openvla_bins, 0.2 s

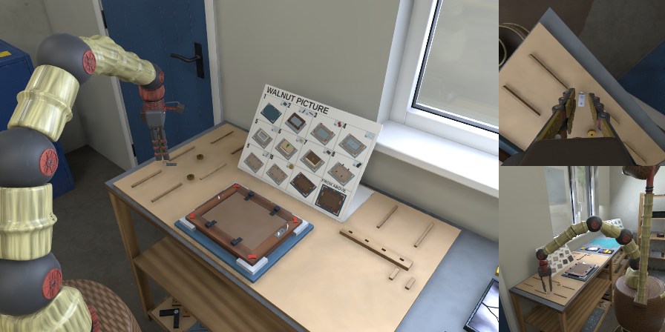R -301 -49 1364, 2 81 58, -10 -58 81, 28. Camera 1597, -2 -81 -58

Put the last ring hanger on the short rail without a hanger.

128 129 129 128 128 128 53
